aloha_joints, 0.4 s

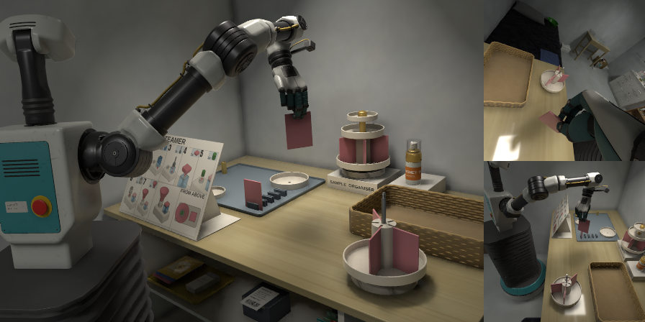R joints -14 134 61 -68 111 -51, 374 -555 1148, 9 1 -100, -90 -43 -9, 0, tips 16 40 124, 22 55 123, 4 54 121, -10 40 66, -22 39 60. Torso joints 260. Base. Camera -892 -614 1399, 94 17 -28, 15 -98 -9
[-0.241, 2.338, 1.059, -1.192, 1.942, -0.884, 0.00, 0.016, 0.040, 0.124, 0.022, 0.055, 0.123, 0.004, 0.054, 0.121, -0.010, 0.040, 0.066, -0.022, 0.039, 0.060, 0.260, 0.000, 0.000, 0.000]

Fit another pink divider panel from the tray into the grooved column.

[-0.240, 2.338, 1.059, -1.193, 1.943, -0.884, 0.00, 0.017, 0.055, 0.119, 0.021, 0.048, 0.120, 0.004, 0.049, 0.119, -0.010, 0.040, 0.066, -0.021, 0.039, 0.059, 0.260, 0.045, -0.002, -0.229]
